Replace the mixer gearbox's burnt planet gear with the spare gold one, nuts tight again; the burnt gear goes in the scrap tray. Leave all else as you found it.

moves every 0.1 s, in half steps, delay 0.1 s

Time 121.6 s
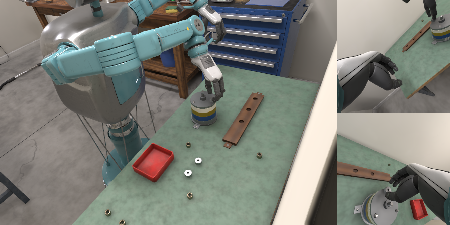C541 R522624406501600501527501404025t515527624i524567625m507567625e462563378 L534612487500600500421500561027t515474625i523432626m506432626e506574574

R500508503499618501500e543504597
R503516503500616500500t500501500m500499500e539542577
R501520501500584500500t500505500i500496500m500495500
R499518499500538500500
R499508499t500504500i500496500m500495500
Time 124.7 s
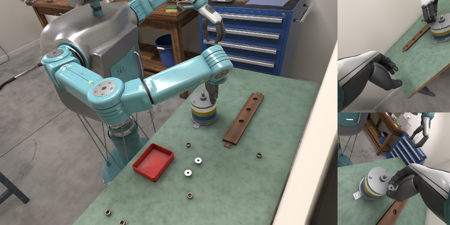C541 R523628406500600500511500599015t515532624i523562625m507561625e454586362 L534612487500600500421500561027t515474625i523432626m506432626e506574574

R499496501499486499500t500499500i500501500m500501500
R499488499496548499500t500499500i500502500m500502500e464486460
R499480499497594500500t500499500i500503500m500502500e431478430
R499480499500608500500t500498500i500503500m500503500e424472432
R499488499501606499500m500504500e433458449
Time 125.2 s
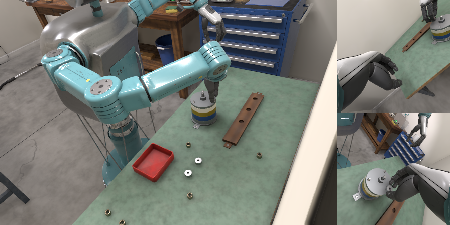C541 R522625406499600499535501594020t515530624i523565625m507563625e453585362 L534612487500600500421500561027t515474625i523432626m506432626e506573574

R500494500501600499500t500498500e447448466
R499496501501592499500i500501500
R499498501501588499500t500499500
R499500501501590501500t500499500e498454509
R500500503501592501500
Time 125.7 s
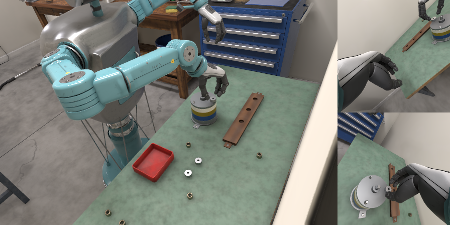C541 R522624406500600499594500535025t515527624i523567625m507567625e442573354 L534612487500600500421500561027t515474625i523432626m506432626e506573574

R501498501500598500500
R501500501501608499500e550466549
R503500500501616499500
R501500501500620500500
R501498501500620500500e573488589
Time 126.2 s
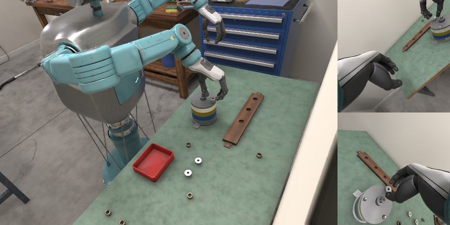C541 R522624407500600501583501444025t515527624i523567625m507567625e451564364 L534612487500600500421500561027t515474625i523432626m506432626e506573574

R501500501499620501500
R501500501499620501500e562508593
R497504503499620501500e551504593
R499506501500618500500e542500594
R501512501500618500500
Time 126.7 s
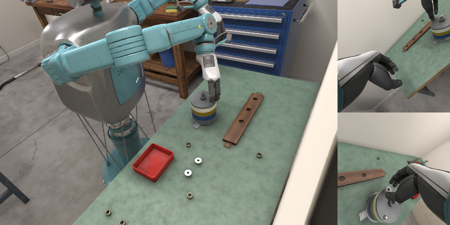C541 R522624407500600500488500401025t515527624i523567625m507567625e467564387 L534612487500600500421500561027t515474625i523432626m506432626e506574574

R501520501500592500500t500504500i500495500m500495500
R500522500500546500500
Rt500504500i500495500m500495500
R500504500t500504500i500495500m500499500
Rt500502499i500499499m500499499
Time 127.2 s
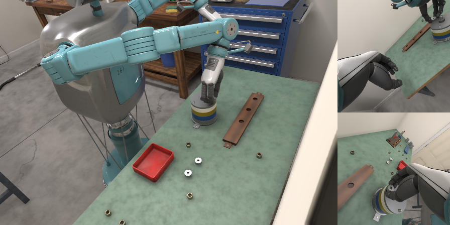C541 R522627407500600500440500420018t515530624i524563626m507563626e473570399 L534612487500600500421500561027t515474625i523432626m506432626e506573574

Rt501506498i500497498m500496498
R500502500t501511497i499495498m499494498
R500500500500492500500t501511497i499494499m499494498
R500500500500452500500i499494499
R500500500500410500500t501511497i499493498m500494498e472450454
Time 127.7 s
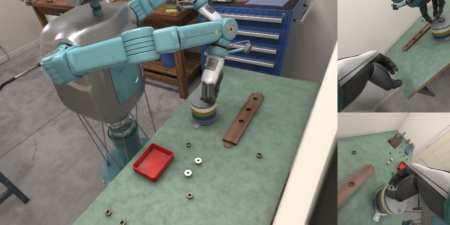C541 R523628407500600500445500416015t515532624i524562625m506562625e473570399 L534612487500600500421500561027t515474625i523432626m506432626e506573574

R499500499500386500500
R499500499500382500500t500511497
R500500500500382500500
R500500500500382500500
R500500500501382501500e437492414
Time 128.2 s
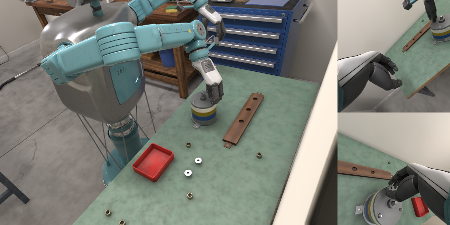C541 R522628407500600500543500410015t516531624i524561625m506561625e463559382 L534612487500600500421500561027t515474625i523432626m506432626e506573574

R500500500501384501500
R497500500500382500500e430514419
R497502500500384500500
R500500500500396500500
R500500500501410501500e467524465
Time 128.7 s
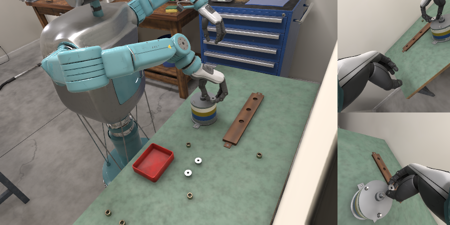C541 R522628407500600499600500493015t516532624i524562625m506561625e446561361 L534612487500600500421500561027t515474625i523432626m506432626e506574574

R500500500501418501500 Le501504499
R500502500503420500500
R500500500500420500500e505566486
R500500500500418500500e518584495
R501500499500408500500e541594515
